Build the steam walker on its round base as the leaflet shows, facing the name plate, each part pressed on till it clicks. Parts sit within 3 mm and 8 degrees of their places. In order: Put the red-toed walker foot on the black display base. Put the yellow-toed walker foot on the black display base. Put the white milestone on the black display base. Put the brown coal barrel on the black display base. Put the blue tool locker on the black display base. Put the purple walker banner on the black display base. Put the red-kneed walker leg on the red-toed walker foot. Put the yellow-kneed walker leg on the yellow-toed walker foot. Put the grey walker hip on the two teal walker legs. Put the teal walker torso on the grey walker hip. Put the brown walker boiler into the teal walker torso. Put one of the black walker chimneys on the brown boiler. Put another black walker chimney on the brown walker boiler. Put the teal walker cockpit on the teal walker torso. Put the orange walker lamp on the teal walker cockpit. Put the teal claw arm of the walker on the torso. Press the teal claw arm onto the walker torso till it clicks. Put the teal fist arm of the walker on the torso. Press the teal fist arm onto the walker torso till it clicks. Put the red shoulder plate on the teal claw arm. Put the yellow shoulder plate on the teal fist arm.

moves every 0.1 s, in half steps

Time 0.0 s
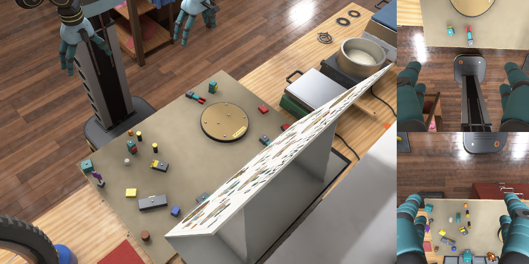C554 R416660430500600500572500570112t519434631i519566631m481566631r481434631e341586433 L497658462500600500428500430112t519566631i519434631m481434631r481566631e512613536

R500498502 L500500502
B503501500
B509502499
B518504499
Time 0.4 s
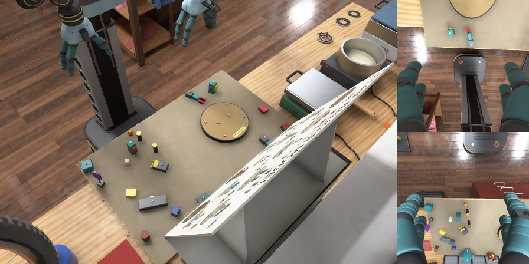C554 R417660429500600500572500569112t519434631i519566631m481566631r481434631e343586432 L498657461500600500428500431112t519566631i519434631m481434631r481566631e513613535

B528506499
B537507498
R506502499 L506502499 B544509497
B549510497
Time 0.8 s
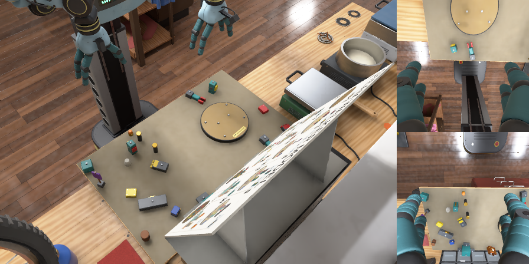C554 R431660419500600500572500569112t519434631i519566631m481566631r481434631e355586424 L512658450500600500428500431112t519566631i519434631m481434631r481566631e525613526

B553511497
B554511497
B554511497
B553511497
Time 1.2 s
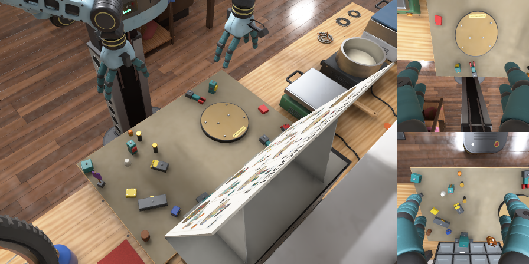C554 R449660405500600500573500568112t519434631i519566631m481566631r481434631e372586412 L530658436500600500427500432112t519566631i519434631m481434631r481566631e544613512

B550510497
B545509497
B539508498
B531506498
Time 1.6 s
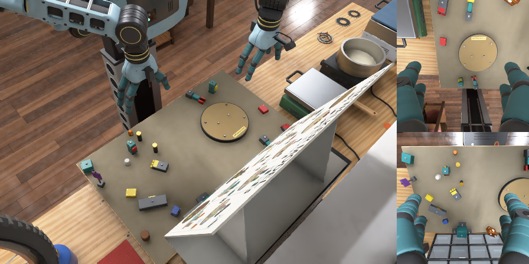C554 R463660394500600500574500568112t519434631i519566631m481566631r481434631e387586401 L545658424500600500427500432112t519566631i519434631m481434631r481566631e561613500

B522504499
B512503499
hold
hold
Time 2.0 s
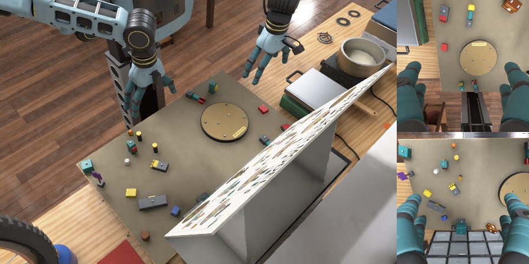C554 R467660392500600500574500568112t519434631i519566631m481566631r481434631e392586397 L549658422500600500426500432112t519566631i519434631m481434631r481566631e566613496

hold
hold
hold
hold
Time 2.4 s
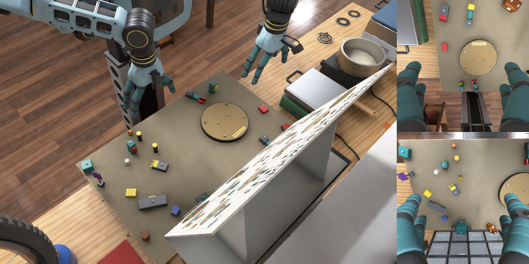C554 R466660392500600500574500568112t519434631i519566631m481566631r481434631e392586397 L548658422500600500426500432112t519566631i519434631m481434631r481566631e566613496

hold
hold
L499504506500490500500t500495500i500505500m500505500r500495500
L503514505502478502500t500488500i500512500m500512500r500488500
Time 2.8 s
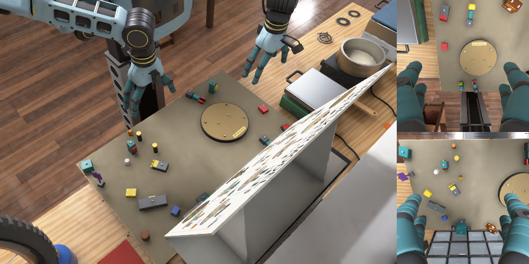C554 R466660392500600500574500568112t519434631i519566631m481566631r481434631e392586397 L548658422500600500428500431110t519563631i519437631m481437631r481564631e566613496

L509532504503454503500t500488500i500512500m500512500r500488500
L516546504503434505500t500489500i500511500m500511500r500489500
L516558504503418507500t500489500i500511500m500511500r500489500
L516562502503410507500t500489500i500511500m500511500r500489500
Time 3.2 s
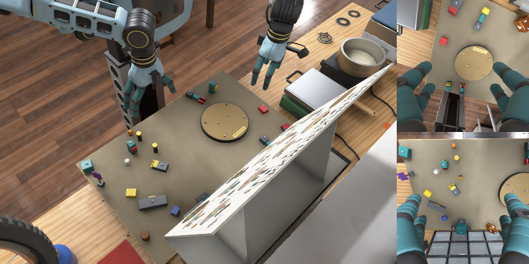C554 R467660392500600500574500568112t519434631i519566631m481566631r481434631e392586397 L550664422497600501452500412084t519550631i519449631m481449631r481551631e567615496

L515564497502404509500t500489500i500511500m500511500r500489500
L516564493500404508500t500489500i500511500m500511500r500489500
L517564487500402508500t500489500i500511500m500511500r500489500
L520566484498404508500t500490500i500511500m500511500r500489500e504522499
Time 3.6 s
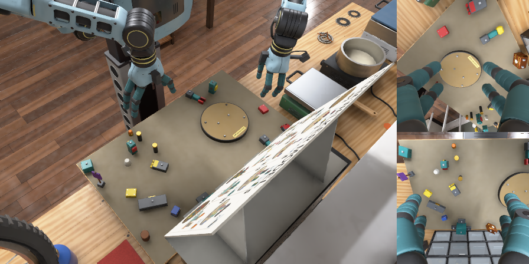C554 R466660392500600500574500568112t519434631i519566631m481566631r481434631e392586397 L553677420491600499512500401054t519534631i519463631m481463631r481537631e568620497

L525566479496404507500t500495500i500505500m500505500r500495500
L528566478496404507500t500497500i500505500m500505500r500495500
L532564475494402507500t500497499i500505499m500505499r500495499
L537564473492402506500t500490498i500515497m500515497r500485497
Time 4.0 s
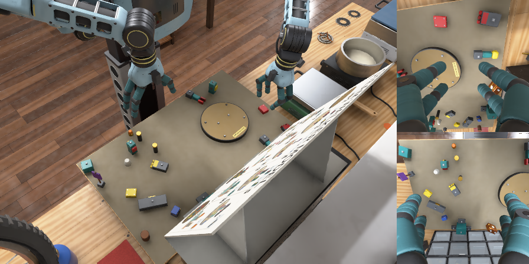C554 R466660392500600500574500568112t519434631i519566631m481566631r481434631e392586397 L558688416489599492563500422042t519529631i519470631m481470631r481530631e569624497

L541564472492402506500t500496499i500505499m500505499r500495499
L547564472491404504500t500502500i500498500m500498500r500502500
L553564473491404504500t500505501
L559566474489404502500i500496501m500496501r500504501
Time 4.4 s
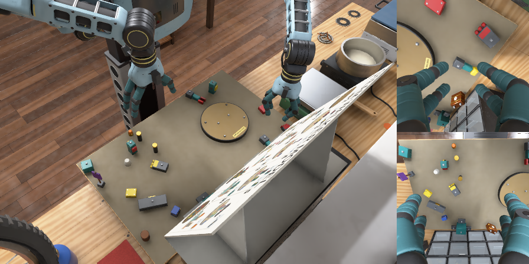C554 R467660392500600500574500568112t519434631i519566631m481566631r481434631e392586397 L566699411493598483594501467040t519528631i519472631m481472631r481528631e569628496

L564564480490402500500e495520485
L569564483490402498500
L572562490490406498500
L567558493490414498500
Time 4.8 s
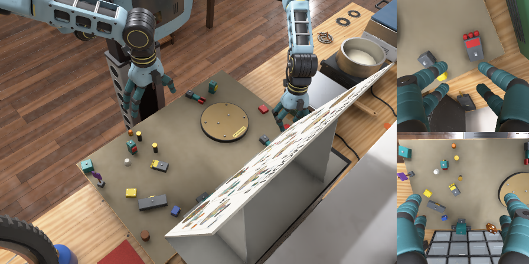C554 R466660392500600500574500568112t519434631i519566631m481566631r481434631e392586397 L578709407504597478598500521041t519529631i519471631m481471631r481529631e568632493

L553550500493434496500
L534542502495456497500
hold
L506512501
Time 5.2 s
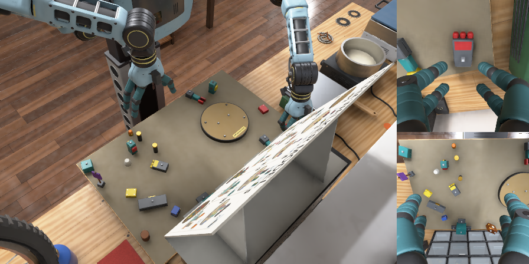C554 R467660392500600500574500568112t519434631i519566631m481566631r481434631e392586397 L584716407511597477590500545041t519529631i519471631m481471631r481529631e567636491

hold
L500500502
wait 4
L499496504
hold
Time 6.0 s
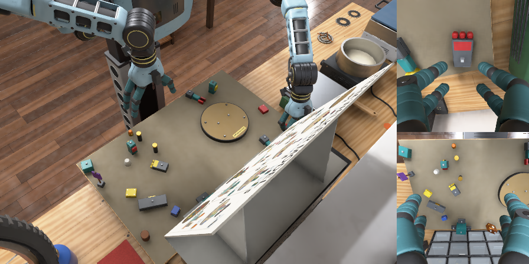C554 R466660392500600500574500568112t519434631i519566631m481566631r481434631e392586397 L584716407512597477589500545041t519529631i519471631m481471631r481529631e567636491

hold
hold
L497508503
L496516501
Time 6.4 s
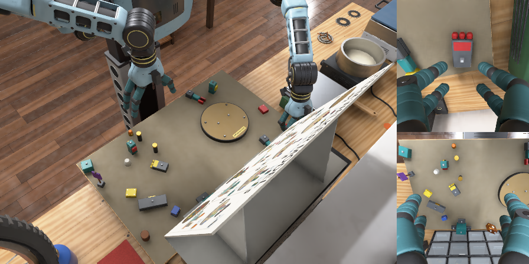C554 R466660392500600500574500568112t519434631i519566631m481566631r481434631e392586397 L584717407512597477589500545041t519529631i519471631m481471631r481529631e567636491

L496524501
L498526502
L497524503
L497518503
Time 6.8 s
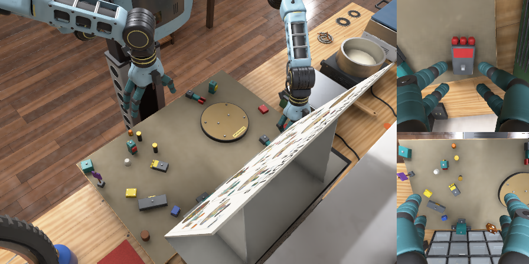C554 R467660392500600500574500568112t519434631i519566631m481566631r481434631e392586397 L584721407511597477589500545041t519529631i519471631m481471631r481529631e566638490

hold
L500504502
L500500502
hold
hold
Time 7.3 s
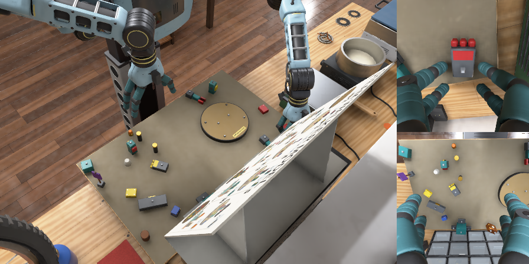C554 R466660392500600500574500568112t519434631i519566631m481566631r481434631e392586397 L584722407512597477589500545041t519529631i519471631m481471631r481529631e566639490

L500500502t500488500i500512500m500512500r500488500
hold
L500502502t500488500i500512500m500512500r500488500
L498502502t500496499i500507498m500506498r500494498
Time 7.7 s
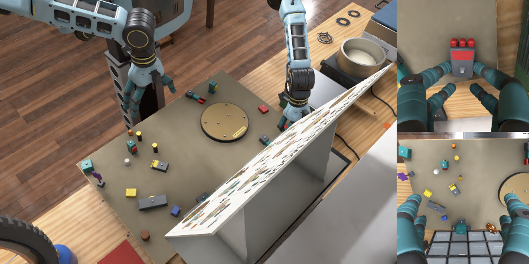C554 R466660392500600500574500568112t519434631i519566631m481566631r481434631e392586397 L584722407512597477589500545026t519520632i519478632m481483631r481517631e566639490

Lt500486494i500523490m500518491r500482491
L498500502t500477488i500536480m500530482r500470482
Lt500474486i500538477m500529481r500471481
L500494502t500472486i500540476m500523486r500477486
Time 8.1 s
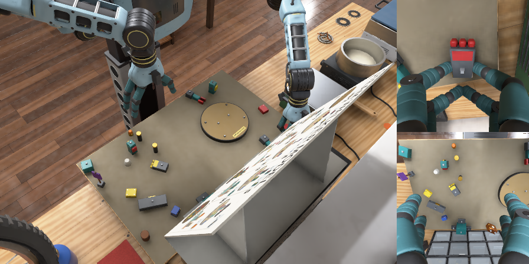C554 R467660392500600500574500568112t519434631i519566631m481566631r481434631e392586397 L584722407511597477589500545023t519519630i519479631m481495625r481505625e566639490

L498482502
L492472500500506500500t500473487
L468468495500528500500
L443470489500550500500
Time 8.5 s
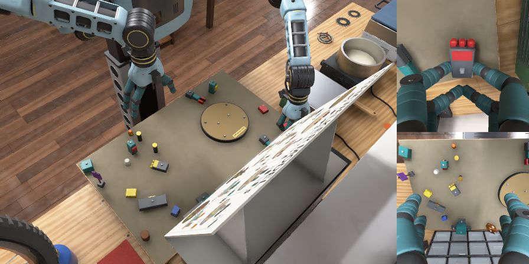C554 R467660392500600500574500568112t519434631i519566631m481566631r481434631e392586397 L581718407510597476593500537023t519519630i519479631m481495626r481505626e567637491

L419472486500570500500
L409470485500582500500
L404472490500588500500
L401474494500588500500
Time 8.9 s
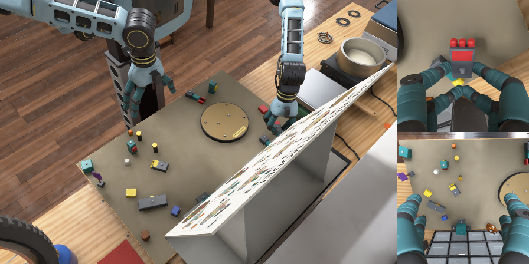C554 R466660392500600500574500568112t519434631i519566631m481566631r481434631e392586397 L566714404499597474600499493023t519519630i519479631m481495626r481505626e567636491

L401482502500588500500
L403490505500590502500e494498490
L405496511500590502500e493502486
L407500514500590502500
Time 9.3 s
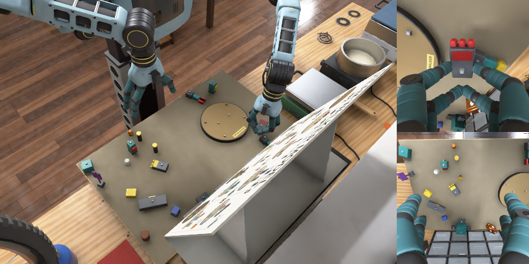C554 R466660392500600500574500568112t519434631i519566631m481566631r481434631e392586397 L550712405486597478583499445023t519519630i519479631m481495626r481505626e566635490

L409500520500590500500
L413500523500590500500
L418500527502590500500
L422500529502590502500
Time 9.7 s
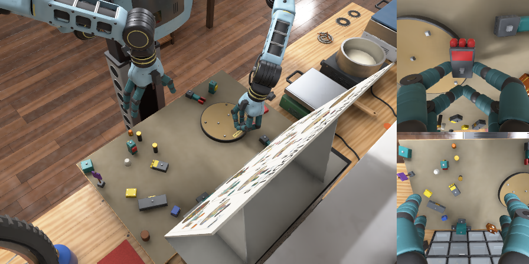C554 R466660392500600500574500568112t519434631i519566631m481566631r481434631e393585397 L536713408478597488545500411023t519519630i519479631m481495626r481505626e565637487

L427500531500590502500
L433500534500590502500
L439500535500590500500
L443500534500590500500
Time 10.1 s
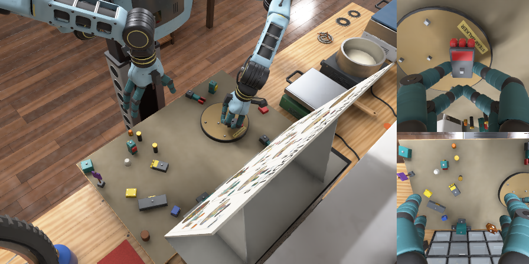C554 R466660392500600500574500568112t519434631i519566631m481566631r481434631e393585397 L525713414474597501496500400023t519519630i519479631m481495626r481505626e563638484

L449500534500590500500
L454500531500588500500
L461500528500586500500
L468500525500580500500
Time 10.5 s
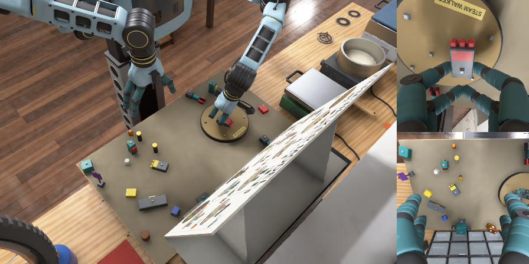C554 R466660392500600500574500568112t519434631i519566631m481566631r481434631e393585397 L517713419478597513448500415023t519519630i519479631m481495626r481505626e560639480

L477504519502562500500
L485506513502540500500
L494506509500520500500
L497504505500508500500
